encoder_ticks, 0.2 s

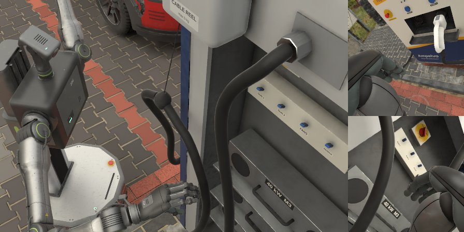R joints 37 71 90 -78 31 145, 754 -505 1137, 83 27 -48, 37 37 85, 87, tips 18 3 148, 25 108 149, 5 108 149, -15 109 145, -33 110 128. L joints 40 147 117 -40 70 -152, 331 364 1246, 0 0 -100, -100 0 0, 114, tips 18 13 147, 25 -124 148, 5 -124 149, -15 -125 145, -33 -123 122. Torso joints 520. Camera 832 -1130 2268, -12 65 -75, 98 18 -1
2473,2850,3067,1163,2399,3696,87,18,3,148,25,108,149,5,108,149,-15,109,145,-33,110,128,2507,3716,3382,1597,2850,319,114,18,13,147,25,-124,148,5,-124,149,-15,-125,145,-33,-123,122,520

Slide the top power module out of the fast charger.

2533,2787,3011,1125,2444,3662,79,18,7,148,25,103,149,5,104,149,-15,104,145,-33,106,129,2506,3716,3381,1597,2850,318,114,18,13,147,25,-124,148,5,-124,149,-15,-125,145,-33,-123,122,520
